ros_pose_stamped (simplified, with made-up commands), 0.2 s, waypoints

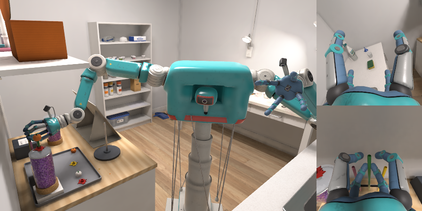R 436 -775 241, 72 -67 -18, -58 -43 -70, 25, tips 0 -26 123, 26 0 123, 0 11 123, -11 0 123. L 492 177 489, 79 -61 -7, -55 -76 34, 126, tips 0 73 123, 73 0 123, 0 -73 123, -73 0 123. Base. Camera 1153 -107 674, -93 -13 -34, -14 99 1
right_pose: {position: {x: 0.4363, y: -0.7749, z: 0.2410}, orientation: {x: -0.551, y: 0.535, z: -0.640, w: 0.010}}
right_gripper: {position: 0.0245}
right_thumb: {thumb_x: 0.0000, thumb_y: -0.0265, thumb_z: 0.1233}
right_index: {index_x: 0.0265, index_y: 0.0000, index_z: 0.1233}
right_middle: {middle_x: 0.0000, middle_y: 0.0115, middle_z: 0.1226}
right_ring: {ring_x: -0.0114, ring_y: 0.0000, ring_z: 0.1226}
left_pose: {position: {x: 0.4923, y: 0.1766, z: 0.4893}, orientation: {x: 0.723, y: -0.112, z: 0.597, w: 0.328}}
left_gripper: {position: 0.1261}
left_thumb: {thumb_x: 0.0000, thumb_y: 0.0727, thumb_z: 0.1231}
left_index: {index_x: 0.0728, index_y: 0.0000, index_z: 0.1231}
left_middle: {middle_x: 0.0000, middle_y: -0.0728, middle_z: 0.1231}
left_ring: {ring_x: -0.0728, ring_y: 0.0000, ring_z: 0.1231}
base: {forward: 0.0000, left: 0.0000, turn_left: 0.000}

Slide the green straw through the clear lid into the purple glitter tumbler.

right_pose: {position: {x: 0.4281, y: -0.7745, z: 0.2754}, orientation: {x: -0.531, y: 0.555, z: -0.640, w: -0.015}}
right_gripper: {position: 0.0097}
right_thumb: {thumb_x: 0.0000, thumb_y: -0.0264, thumb_z: 0.1234}
right_index: {index_x: 0.0266, index_y: 0.0000, index_z: 0.1232}
right_middle: {middle_x: 0.0000, middle_y: 0.0055, middle_z: 0.1203}
right_ring: {ring_x: -0.0059, ring_y: 0.0000, ring_z: 0.1203}
left_pose: {position: {x: 0.4923, y: 0.1769, z: 0.4893}, orientation: {x: 0.723, y: -0.111, z: 0.597, w: 0.328}}
